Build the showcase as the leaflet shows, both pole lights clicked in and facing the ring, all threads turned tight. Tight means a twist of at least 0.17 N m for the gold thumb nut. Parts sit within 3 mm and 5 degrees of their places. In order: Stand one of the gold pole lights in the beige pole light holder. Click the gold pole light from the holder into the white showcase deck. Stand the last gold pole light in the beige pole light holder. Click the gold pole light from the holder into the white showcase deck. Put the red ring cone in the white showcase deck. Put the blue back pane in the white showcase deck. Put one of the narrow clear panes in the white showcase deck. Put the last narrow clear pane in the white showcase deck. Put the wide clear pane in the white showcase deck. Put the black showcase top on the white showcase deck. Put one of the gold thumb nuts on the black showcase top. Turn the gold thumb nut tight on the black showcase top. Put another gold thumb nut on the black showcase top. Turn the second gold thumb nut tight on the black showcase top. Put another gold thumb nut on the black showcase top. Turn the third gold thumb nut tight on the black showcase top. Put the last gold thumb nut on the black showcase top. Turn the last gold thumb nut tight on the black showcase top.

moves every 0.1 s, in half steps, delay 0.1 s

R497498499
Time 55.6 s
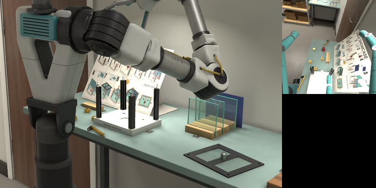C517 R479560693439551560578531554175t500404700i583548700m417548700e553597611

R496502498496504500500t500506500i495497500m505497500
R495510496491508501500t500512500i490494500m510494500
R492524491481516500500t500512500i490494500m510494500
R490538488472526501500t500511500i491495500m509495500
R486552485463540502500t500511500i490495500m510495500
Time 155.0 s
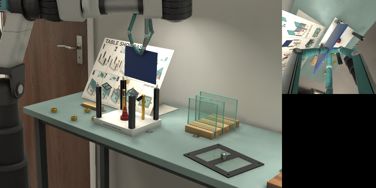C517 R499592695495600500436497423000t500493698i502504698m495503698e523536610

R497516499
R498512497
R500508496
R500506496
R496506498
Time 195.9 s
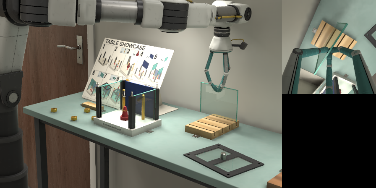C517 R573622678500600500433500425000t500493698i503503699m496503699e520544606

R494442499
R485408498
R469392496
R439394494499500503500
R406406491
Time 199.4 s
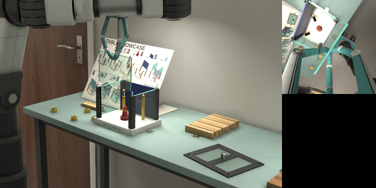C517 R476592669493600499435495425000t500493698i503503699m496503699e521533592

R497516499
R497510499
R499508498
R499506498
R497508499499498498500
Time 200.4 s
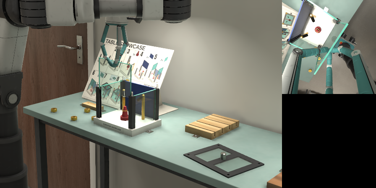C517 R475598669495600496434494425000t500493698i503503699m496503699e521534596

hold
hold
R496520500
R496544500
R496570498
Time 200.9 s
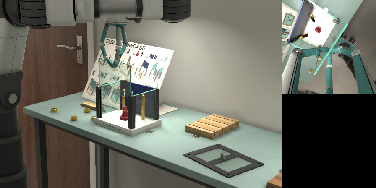C517 R475598669496600496434494425000t500493698i503503699m496503699e521535596

R497582499
R497588499
R497584499
R496568500
R494550499
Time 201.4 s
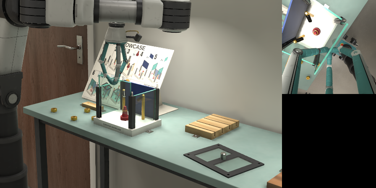C517 R475618669496600495434494425000t500493698i503503699m496503699e521544595

R496534500
R497524499e501504490
R497518499
R497516499
hold
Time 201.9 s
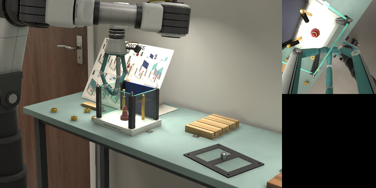C517 R475625669496600496434494425000t500493698i503503699m496503699e521546595

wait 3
R497498499t500513495i483490492m517490492
Rt500499500i500500501m500500501
Ri501500500m499500500
Rt500499500i501500500m499500500
Rt500499500i501501499m499501499
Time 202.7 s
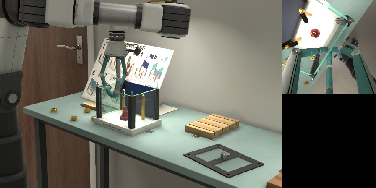C517 R475626669496600496434494425004t500490699i505505700m494505700e521547595

Rt500498499i502501499m498501499
Rt500491500i510505500m491504500
Rt500485501i514507500m486507500
Rt500488501i512506500
Rt500496501
Rm497501500
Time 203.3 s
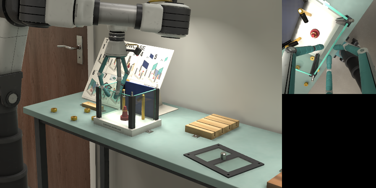C517 R475627669496600496434494425032t500475699i518511699m482511699e521547595

Ri501500500
hold
hold
R496472500
R497446499
R499410498
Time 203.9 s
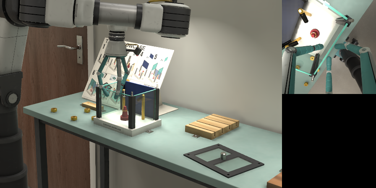C517 R475626669496600496434494425036t500476700i521512699m479512699e521546595

R505394492502500496500
R530406472510500486500
R558434446517502475500
R583474426524504466500
R594502417527504464500
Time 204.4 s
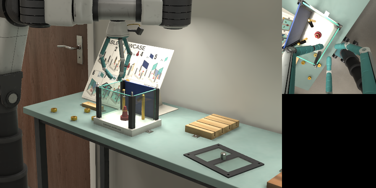C517 R480607666503600501434503425036t500476700i521512699m479512699e522538587

R599522416526504462500
R599528416522504464500
R598532419516504466500
R595534421512504471500
R585534432507504477500
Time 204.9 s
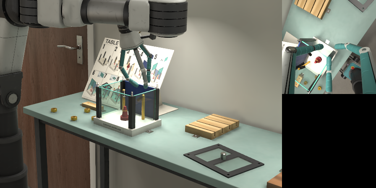C517 R507612647531593519437536431036t500476700i521512699m479512699e511539547

R572532442503506482500
R553524460500504486500
R537518472
R530514476498502494500
R533516474497504495500
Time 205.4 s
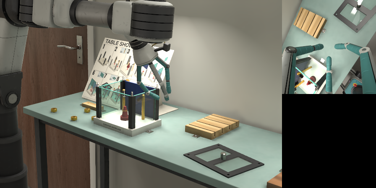C517 R521618636542588520440544433036t500476700i521512699m479512699e504539535

R550524463
R566534451494504499500
R582544439493504507500
R593550434491504513500
R601556431490504521500
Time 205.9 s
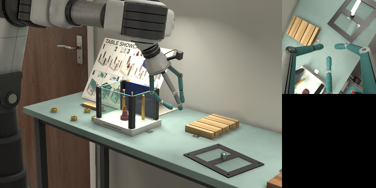C517 R533624628543589516438542434036t500476700i521512699m479512699e500539529

R604558432489504528500
R604560432487504536500
R603560435488504541500
R595558440488504541500
R583550448489504535500e543522560
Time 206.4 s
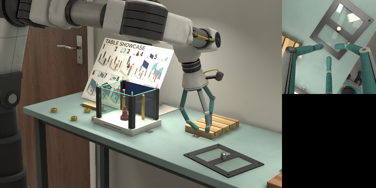C517 R557639610518598506428517433036t500476700i521512699m479512699e503541533

R561538459491502527500e537516555
R545524469493502519500
R523512483
R507502493498500504500
R499498498
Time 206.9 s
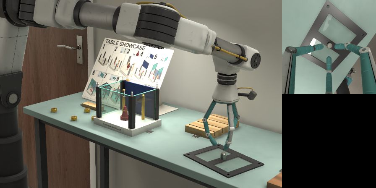C517 R568647603500600500425500433036t500476700i521512699m479512699e508543542

hold
hold
hold
hold
R497516499t500502500i498499500m502499500
R499536498t500508498i491494498m509495498
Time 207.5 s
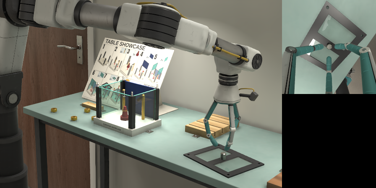C517 R568647603500600500426500433035t500476700i521512699m479512699e509543542

R499548498t500502499i498498499m502499499
R499542498t500498501i502501501m499501501
R497526499t500496501i504503501
hold
hold
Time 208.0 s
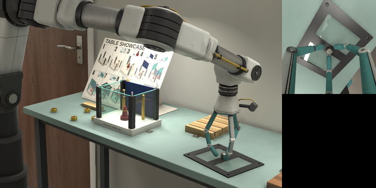C517 R568656602500600500426500433032t500478699i519511699m480512700e510545545

hold
Rt500502500i498499500m503498500
Rt500508500i493496500m505497500
Rt500510500i492495500
Rt500505500i496498500m505497500
Ri499499500m502498500
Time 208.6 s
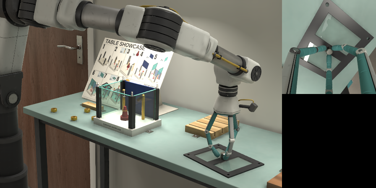C517 R568656602500600500426500433018t500486699i513508699m485509700e510545544

Rt500506497i491495496m510494496
Rt500513495i483490493m516490493
Rt500511496i486492494m514492494
R496492500t500513495i482490492m518490492
R496476500t500516494i478488490m522487490
R497458499m523487490
R497448499t500516494i477487490m523486489
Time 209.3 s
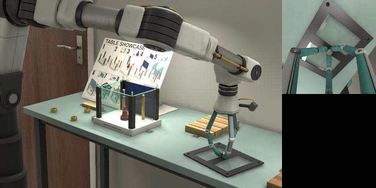C517 R568654602500600500426500433012t500489698i511506698m488507699e509545544

R496450500t500517494m524486489
R496464500t500519492i474485487m527484486
Rt500522491i471483485m531483484
Rt500523490i469483484m532482483
hold
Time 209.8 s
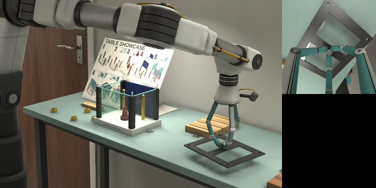C517 R568647602500600500426500433011t500489697i510506698m489507699e509543542

Rt500522491
hold
hold
R497470502
R495440503
R488406510
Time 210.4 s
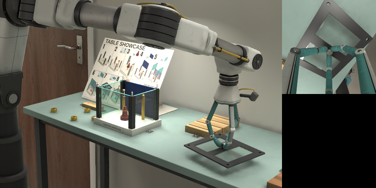C517 R568647602500600500426500433011t500489697i510506698m489507699e508543542

R475390520
R452394544498498501500
R430410568498494501500
R411428584497492502500
R405438593498492501500
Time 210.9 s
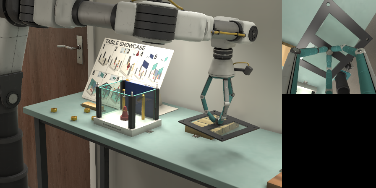C517 R560625611500600500427500432011t500489697i510506698m489507699e507540540

R402444595498492501500e522492535
R403448597499492503500e524492542
R403452594499492503500e527490549
R407458589499492503500e527490554
R419466577498494501500e522492550
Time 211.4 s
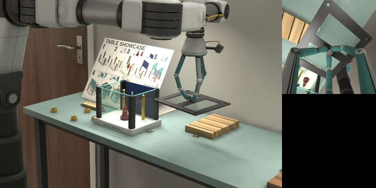C517 R539614632499600498431498427011t500489697i510506698m489507699e513538549

R434474563498496501500
R451482545
R462486533501496502500
R462486533501496502500
R452486544501496502500
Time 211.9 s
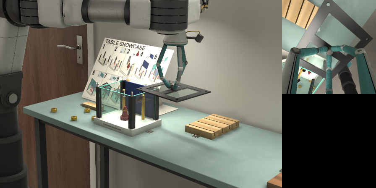C517 R528610643499600497433497426011t500489697i510506698m488507699e516537557

R433482566498496501500
R416482584498494501500t500521492i468483484m533482483
R404482596498492501500
R397484599498492501500e519494604
R395488600499490503500e514492612
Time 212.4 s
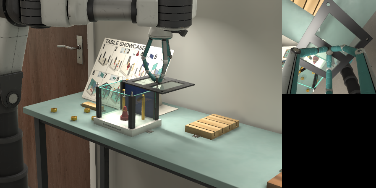C517 R511607660498600497437496422011t500489697i510507698m489507699e521536577

R397492599499492503500
R403502594501492502500
R413510583500494500500
R438520558500494500500
R462528533
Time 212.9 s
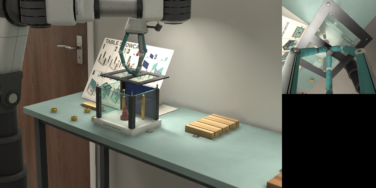C517 R492607679497600496442495419011t500489697i510507698m489507699e521536598

R482522513
hold
hold
hold
R495506496
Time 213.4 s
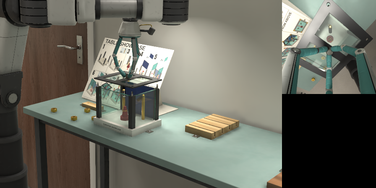C517 R488611684497600496443495418011t500489697i510507698m489507699e521538604

R494514494
R494520494
R496516498
R496514500
R497514502
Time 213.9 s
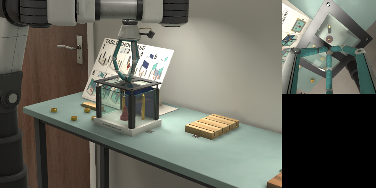C517 R487614683497600496443495418011t500489697i510507698m489507699e521539603

hold
hold
Rt500520493i468483483m533482482
hold
hold
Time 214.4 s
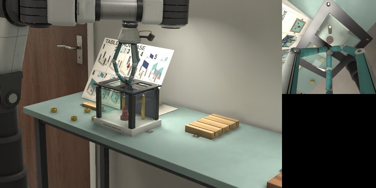C517 R487617683497600496443495418011t500489698i510506698m489507698e521540603

R496506498
R496512498
R496512498
hold
hold
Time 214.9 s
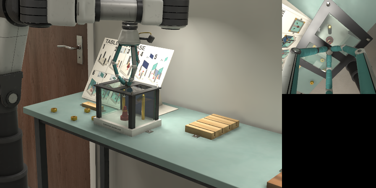C517 R487619683497600496443495418011t500489698i510506698m489507698e521541603

hold
R498500501t500510497i483491493m517491493
Rt500499500i500500501m500500501
Ri501500500m499500500
Rt500498500i501500500m499500500
Rt500498500i501501499m499501499
Rt500497500i502501500m499501500
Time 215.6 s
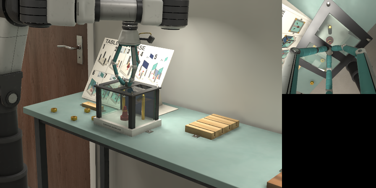C517 R487619683497600496443495418016t500487698i512508699m486508699e521542603

Rt500494501i506503500m495503500
Rt500493501
R496496500
Rt500497501i502501501
hold
